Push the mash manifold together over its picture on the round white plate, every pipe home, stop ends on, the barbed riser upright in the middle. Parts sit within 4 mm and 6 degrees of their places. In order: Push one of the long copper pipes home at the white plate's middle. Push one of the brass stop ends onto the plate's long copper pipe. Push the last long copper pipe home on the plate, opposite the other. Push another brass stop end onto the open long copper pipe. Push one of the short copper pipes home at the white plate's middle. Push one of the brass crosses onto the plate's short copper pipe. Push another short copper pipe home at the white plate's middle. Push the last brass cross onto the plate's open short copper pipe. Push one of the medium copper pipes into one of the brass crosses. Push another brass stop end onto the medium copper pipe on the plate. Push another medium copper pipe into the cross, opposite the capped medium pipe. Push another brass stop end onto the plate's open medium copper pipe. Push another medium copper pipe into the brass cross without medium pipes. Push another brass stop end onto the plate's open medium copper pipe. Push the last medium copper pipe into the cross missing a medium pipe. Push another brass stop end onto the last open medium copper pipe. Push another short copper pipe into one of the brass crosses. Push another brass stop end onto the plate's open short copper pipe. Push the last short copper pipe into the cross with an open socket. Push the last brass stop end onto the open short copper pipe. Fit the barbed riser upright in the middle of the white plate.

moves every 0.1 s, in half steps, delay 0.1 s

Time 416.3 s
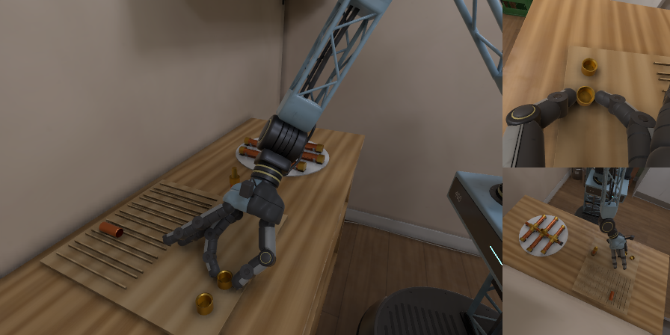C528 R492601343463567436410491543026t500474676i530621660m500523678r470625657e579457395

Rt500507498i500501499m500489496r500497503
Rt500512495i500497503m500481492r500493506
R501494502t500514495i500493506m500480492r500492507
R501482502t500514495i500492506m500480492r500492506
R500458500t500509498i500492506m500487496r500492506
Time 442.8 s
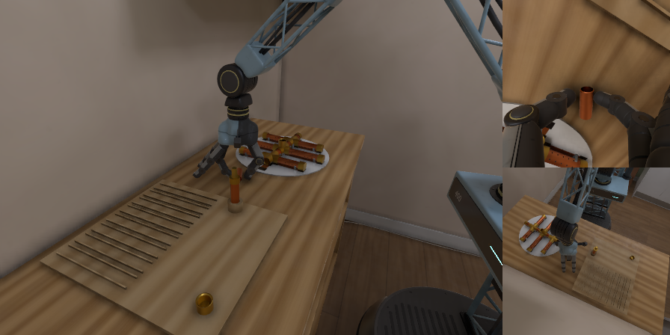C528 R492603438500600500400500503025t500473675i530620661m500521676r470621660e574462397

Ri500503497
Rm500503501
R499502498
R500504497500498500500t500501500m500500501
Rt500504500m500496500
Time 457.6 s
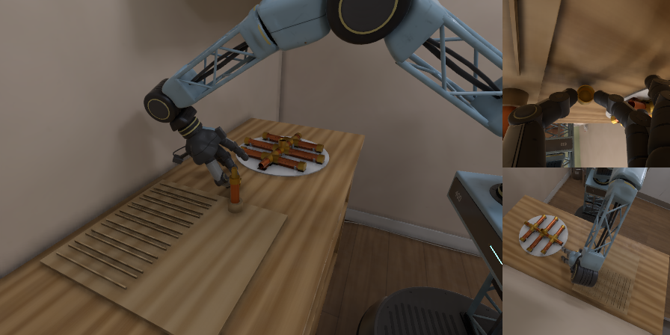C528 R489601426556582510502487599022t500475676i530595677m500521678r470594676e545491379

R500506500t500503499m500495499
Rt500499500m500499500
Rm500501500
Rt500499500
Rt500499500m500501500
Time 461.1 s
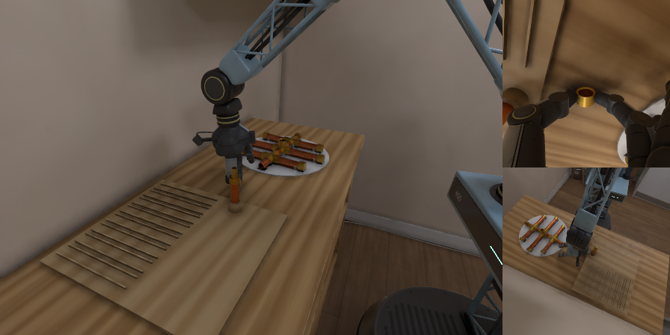C528 R492603425511599503509496600023t500475675i530615665m500521678r470615665e567465381

R505468506500516500500i500492505r500492505
R510454515500534500500i500492505r500492505
R516458526500560500500i500492505r500492505
R522472536500582500500i500492504r500492505
R525486541499596498500
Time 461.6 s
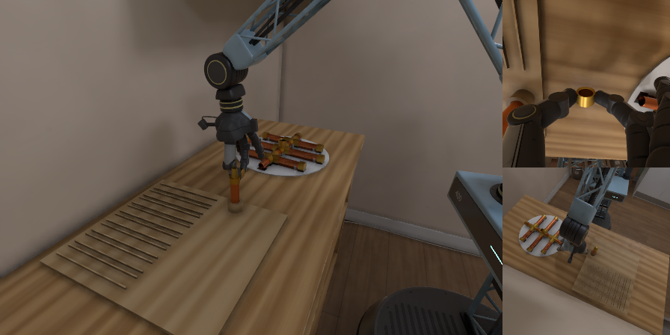C528 R495594430511599499547496588023t500475675i530603673m500521678r470603673e570462380

R528492541499600498500
R530496543499600498500i500495502
R530496543500600500500
R528496544500598500500
R528500541499598498500
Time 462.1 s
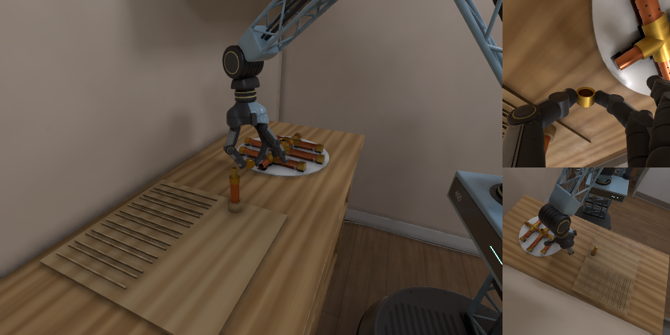C528 R501593440506599491597496526023t500475675i530596675m500521678r470600675e570462381

R527514540499596498500
R525526537502588499500
R520528528502566499500
R512520518500542500500
R506510508500520500500
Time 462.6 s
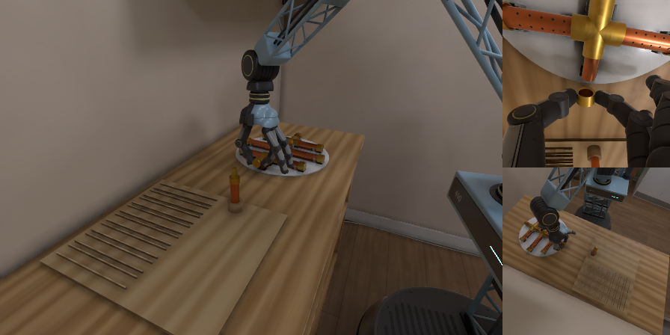C528 R507597449499599489589496454023t500475675i530596676m500521678r470600675e568464380

hold
hold
R500498500500500500500
hold
R501500502
R501506502500502500500
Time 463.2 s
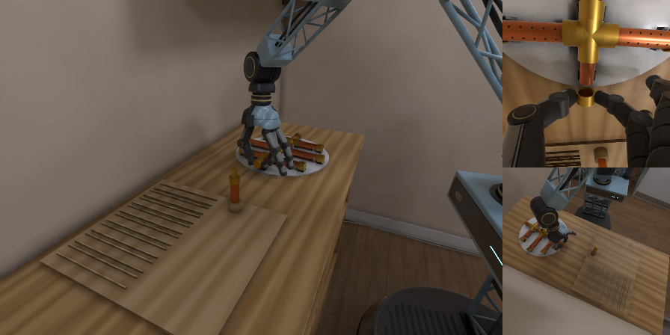C528 R508598449498599489586496449023t500475675i530596676m500521678r470600675e567465380

R503510503
R503514500500502500500
R501514502
R501510502
R504506505
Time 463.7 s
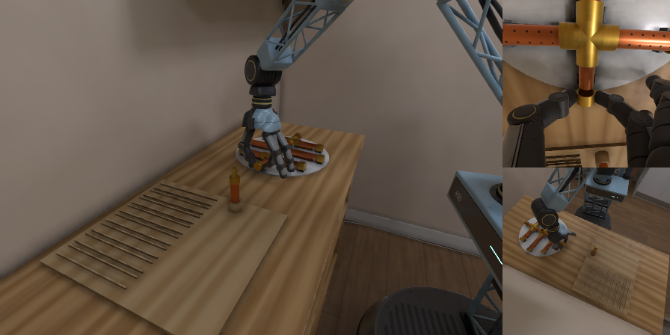C528 R508601450498599489585496448023t500475675i530596676m500521678r470600675e566466381

R509502511
R510500515
R511498517
R511498517
R508500514
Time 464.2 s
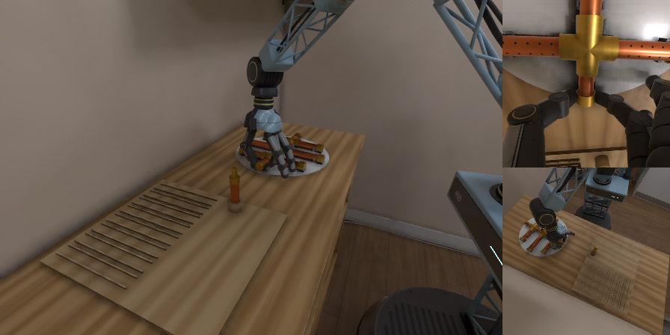C528 R510601452498599489585496448023t500475675i530596676m500521678r470600675e566466383

R505500509
hold
hold
Rt500505499m500493498
Rt500501500m500499500
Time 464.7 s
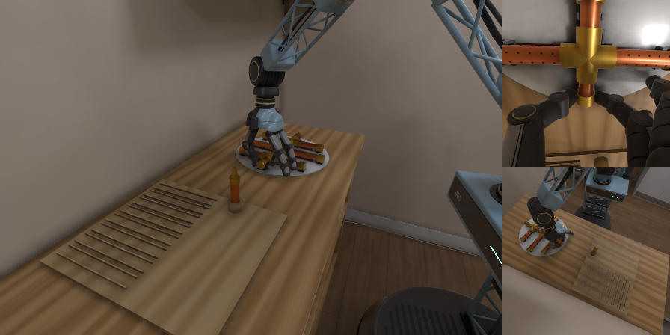C528 R511601454498599489585495448023t500475675i530596676m500521678r470600675e566466384

Rt500499500m500501500
hold
Rt500499500m500500499
Rt500499500m500501500
Rt500495500i500502499m500505500r500502499
Rt500497500i500510495m500503500r500508495
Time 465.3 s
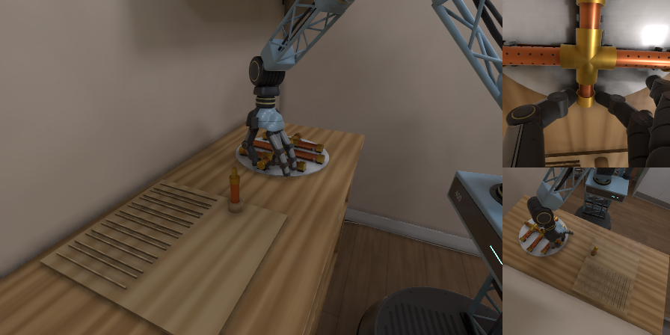C528 R511601454498599489585496448027t500473676i530596676m500523678r470600675e566466384

R499490498500498500500t500495500i500514493m500505500r500512493
R499478496500494500500i500519489m500504500r500514491
R497460490500474500500i500516489r500513491
R493448482500450500500i500513490r500509493
R489454470503426500500i500509493m500501500r500508493
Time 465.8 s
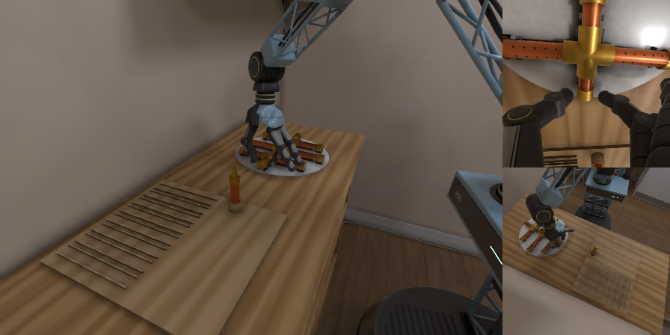C528 R510596453500599489591496459038t500468676i530617664m500530678r470616664e570463383

R485468463503410500500i500506495r500505495
R485478459503400500500r500505496
R486480460503398500500r500503497
R487482459503400500500i500501499
R485482459501400502500r500505496
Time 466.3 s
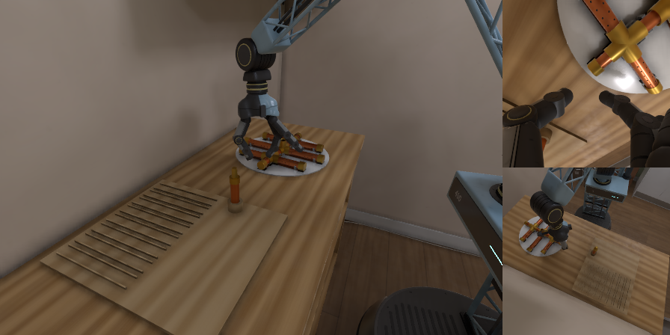C528 R508588445506600493595496532039t500467676i530624658m500530678r470619662e575458382

R486482460501400502500r500509492
R489480460501400502500r500509492
R489482458501400502500r500505496
R487482459501400502500
R489482460500400503500
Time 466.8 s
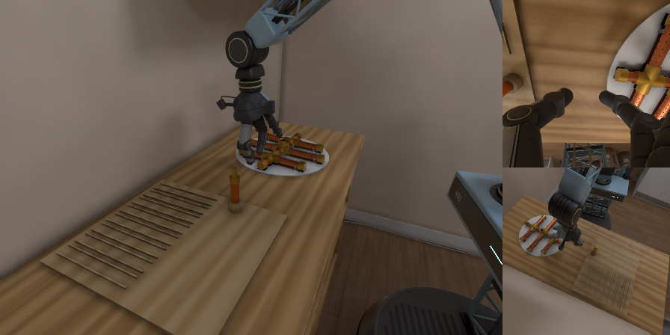C528 R504584434508600502533496594039t500467676i530625657m500530678r470624657e582453381

R489482460500398503500
R489482460500398503500
R486482460500400503500
R487482462498402501500
R488482463498404501500
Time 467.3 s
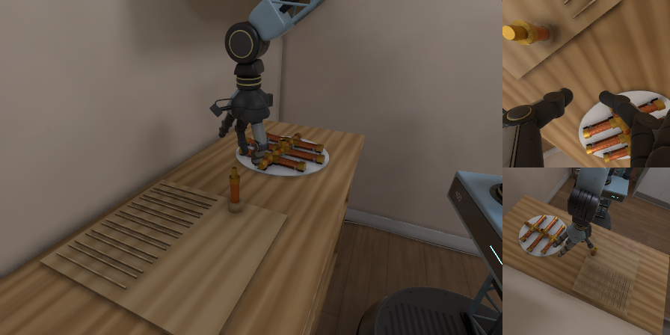C528 R500579424502600507445495584039t500467676i530625657m500530678r470625657e590448383

R488482463498404501500
R488482463497404503500
R490482465497406500500
R490484465497408500500
R487484464497408500500
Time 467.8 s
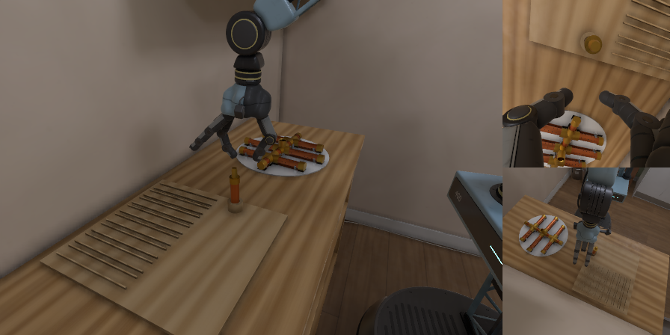C528 R497575414496600504401496512039t500467676i530625657m500530678r470625657e596446387

R488484466497408500500
R488484466497408500500
R488486463499406498500
R487488464499406498500
R487498464499406498500
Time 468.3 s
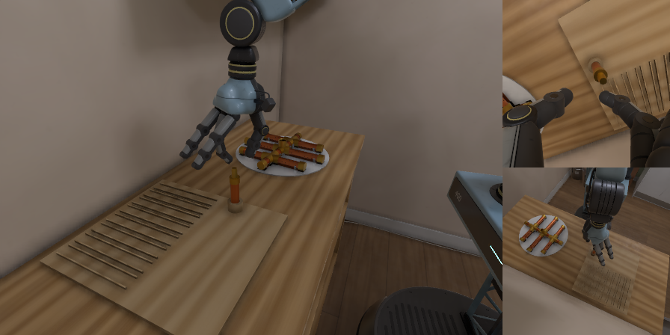C528 R494571405496600499425496434039t500467676i530625657m500530678r470625657e597446391

R488504469499416498500
R491502476499438498500
R496498485500464500500
R498498494500484500500
hold
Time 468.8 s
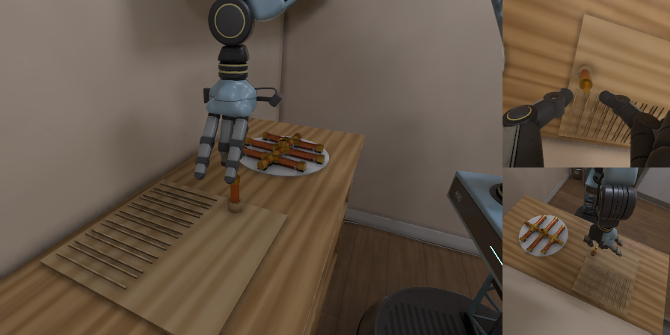C528 R492570398499600497480496402039t500467676i530625657m500530678r470625657e595447395

hold
R501500502
hold
hold
R501512502
R504530502
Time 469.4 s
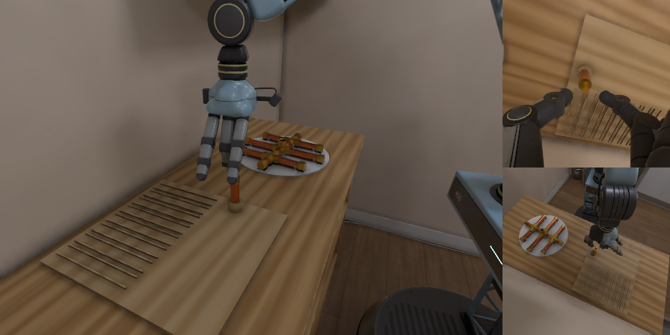C528 R491570398499600496481496402039t500467676i530625657m500530678r470625657e595448395

R504548502
R500558500
R500562500
R500562500t500501500m500499500
R500546500t500504500m500496500
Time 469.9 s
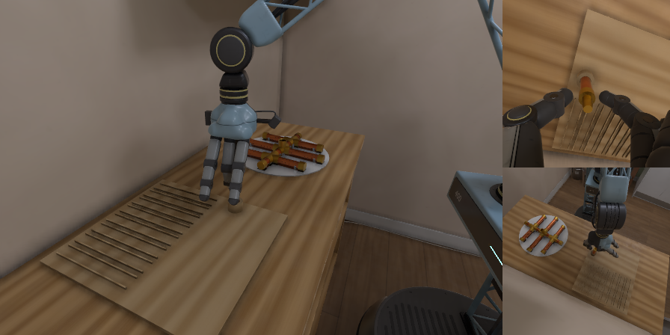C528 R492584398500600496481496402039t500467676i530625657m500530678r470625657e590451397

R502530499t500505500m500495500
R502514499t500505500m500495500
Rt500505500m500495500
Rt500505500m500495500
Rt500505500m500495500
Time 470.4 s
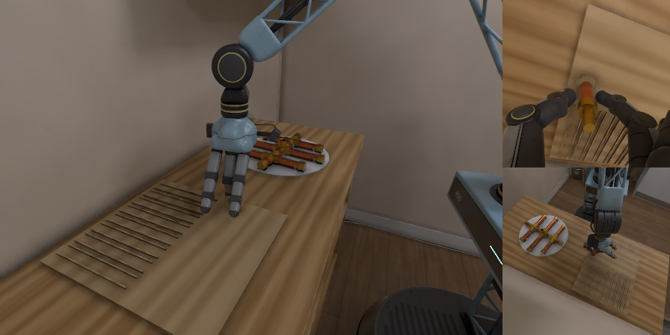C528 R492590398499600496481496402027t500473676i530625657m500524678r470625657e587453398

Rt500505500m500495500
Rt500505500m500495500
Rt500505500m500499500
Rt500502499m500496498r500499501
Rt500506497i500495504m500488495r500495504
Rt500511495i500493506m500479491r500493506
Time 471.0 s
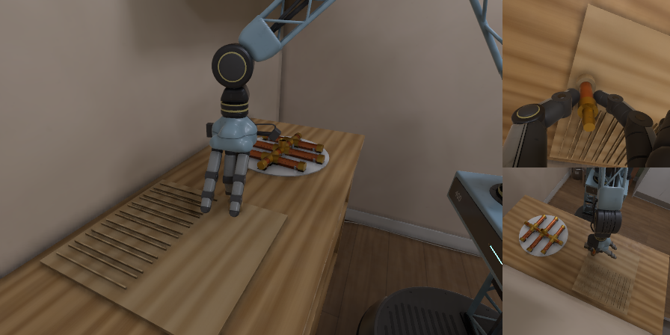C528 R492589398499600496481496402018t500479676i530625657m500520678r470625657e587453398

Rt500513495i500493506m500478491r500493506
R500498500t500513495i500492506r500492506
R500484500i500492506r500492506
R501466502i500492506r500492506
R507446515i500492505r500492505
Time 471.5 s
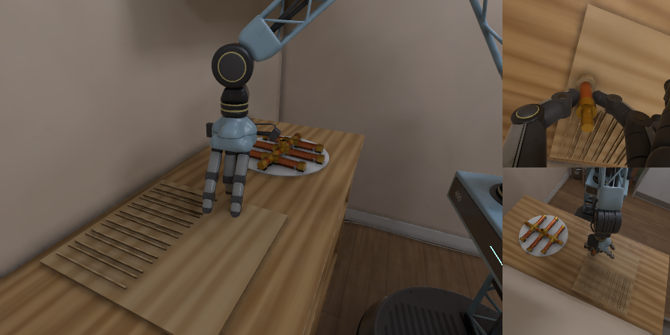C528 R492589398499600496481496402016t500479675i530614665m500518677r470614665e587452398

R515436534i500492505r500492505
R527446565i500492505r500492505
R540468591i500492505r500492505
R545488607
R549496612
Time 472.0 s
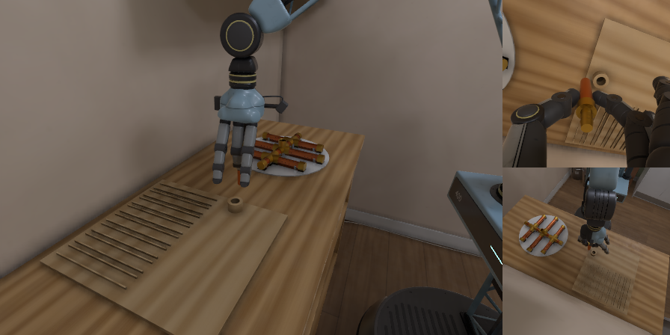C528 R497576410499600496481496402016t500479675i530603673m500518677r470603673e597448399

R549498612
R549498612
R549498612
R549500612
R549500612e515504529
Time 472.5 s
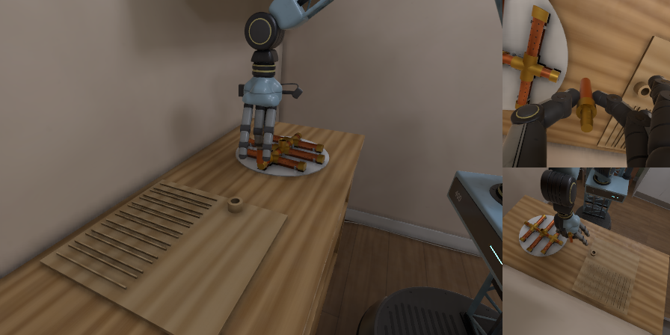C528 R510575439499600496481496402016t500479675i530599675m500518677r470599675e604447408

R548498610e508504519
R548498610e500506513
R548500610e494508515
R547500609e491510518
R544498603e489512519
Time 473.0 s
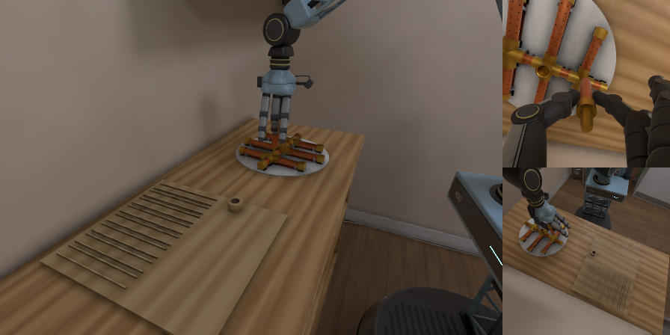C528 R524575470499600495481495402016t500479675i530599675m500518677r470599675e605449415

R534498580e489510514
R523500554e492508509
R510500525
R505500509
hold
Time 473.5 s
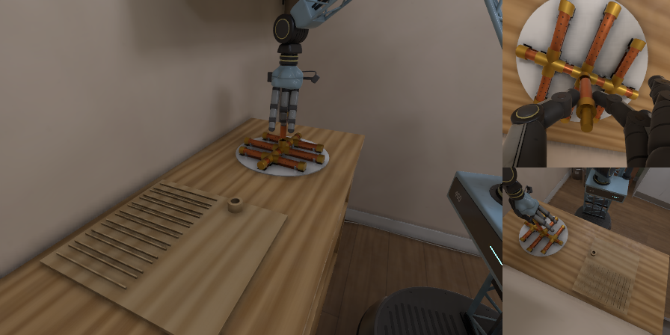C528 R530575485499600496481495402016t500479675i530599675m500518677r470599675e604451418

hold
R500502497501500502500
R500504497503500503500
R499504496502500506500
R497504497502500506500
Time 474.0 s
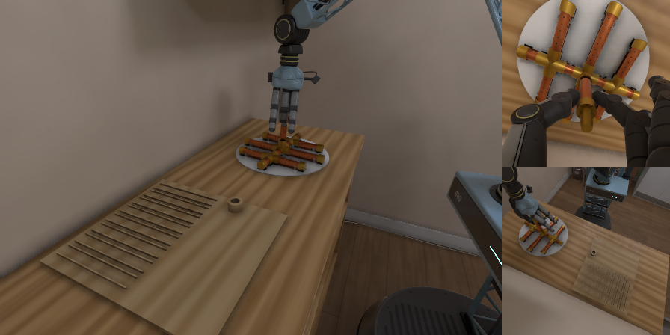C528 R530576485498600497481496402016t500479675i530599675m500518677r470599675e604450417

R499506498
R500506500501500502500
R500510500
R502510499
R500510500
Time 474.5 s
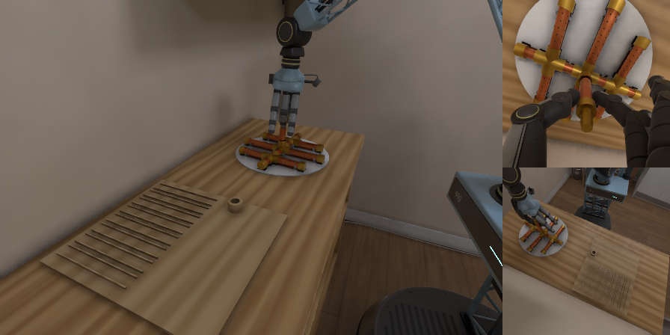C528 R530578485495600498481497402016t500479675i530599675m500518677r470599675e605450417

R500506500
hold
hold
hold
R500502500
R500506500
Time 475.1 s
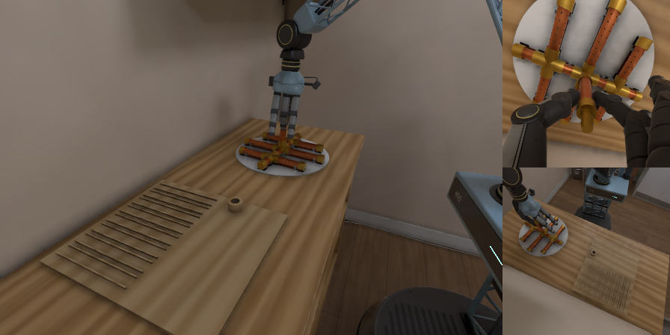C528 R530579485496600498481497402016t500479675i530599675m500518677r470599675e604450417

R500514500
R500518500t500514495m500481493
R500516500
R500510500
hold
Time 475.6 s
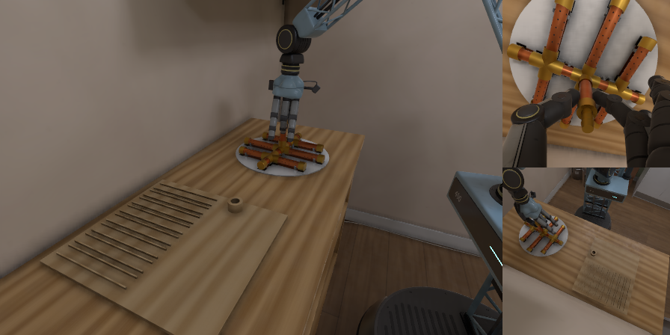C528 R530583485496600498481497402016t500480675i530599675m500519678r470599675e603451419

hold
Rt500506498m500489497
Rt500499500m500499500
Rm500501500
hold
Rt500499500m500501500
hold
Rt500495500i500502499m500505500r500502499
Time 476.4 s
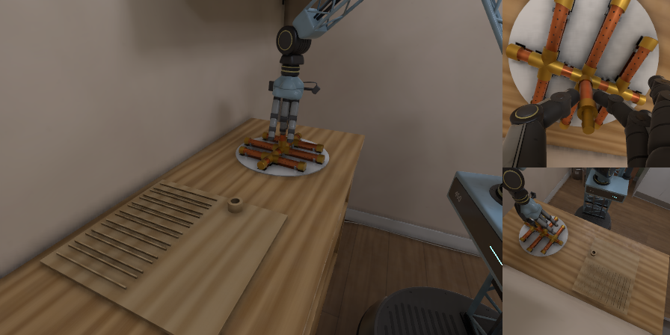C528 R530583485495600498481497402020t500477676i530599675m500521678r470599675e603451419

Rt500497500i500508495m500502500r500508495
R500492500t500495500i500510494m500504500r500510494
R500478500t500493500i500514491m500506500r500514491
R500452500t500490500i500515490m500509500r500514490
R503428497t500490500i500513490m500510500r500513490
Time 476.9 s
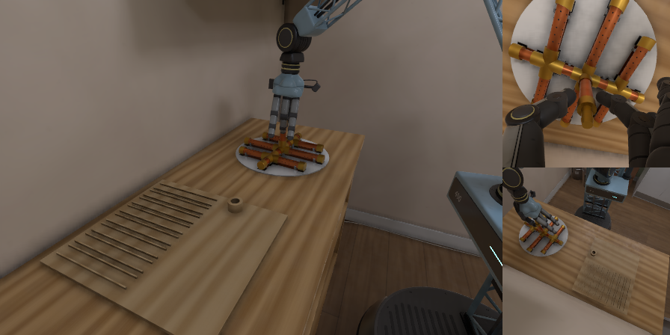C528 R530578485495600498481497402035t500469676i530614666m500528678r470613666e605450417

R515406496502500499500i500510492r500510492
R526398494503500495500r500507494
R529414495502500493500i500504497
R522442495502500493500
R513474497
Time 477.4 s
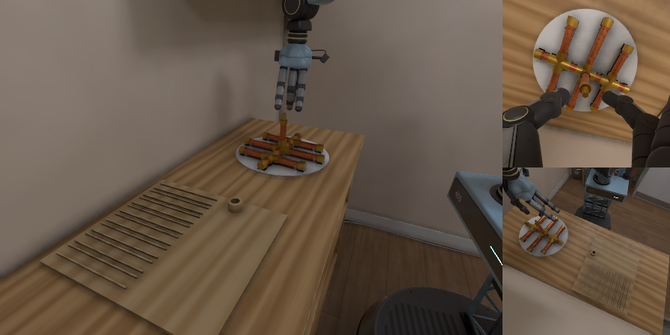C528 R535557484498600500481500402049t500463676i530623658m500535678r470624657e613444409

R504490499i500502498
hold
hold
hold
hold
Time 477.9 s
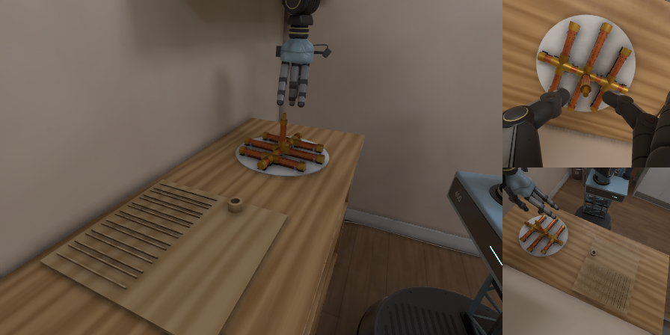C528 R536556484499600500481500402049t500462676i530623659m500535678r470624657e613443409

hold
hold
hold
hold
hold
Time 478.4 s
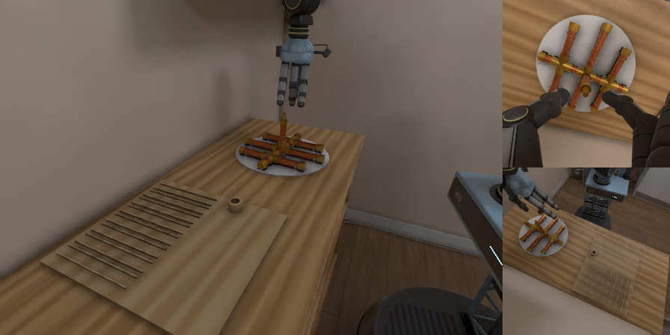C528 R536556484499600500481500402049t500462676i530623659m500535678r470624657e613443409

done
